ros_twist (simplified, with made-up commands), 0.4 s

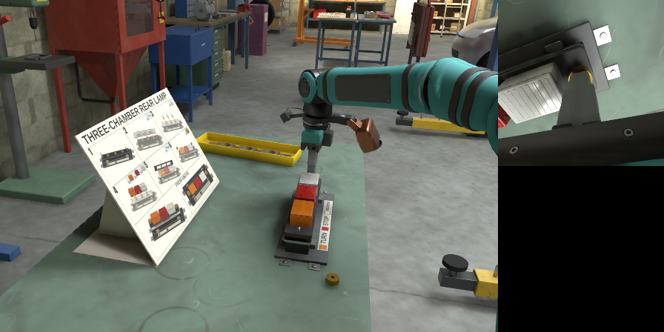R 233 -641 83, 0 -1 -100, -50 -87 1, 0. Camera 604 386 546, -18 -90 -39, -98 18 3

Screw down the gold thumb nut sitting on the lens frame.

twist: {linear: {x: 0.000, y: -0.001, z: 0.000}, angular: {x: -0.01, y: 0.01, z: -0.81}}
gripper: {position: 0.000}
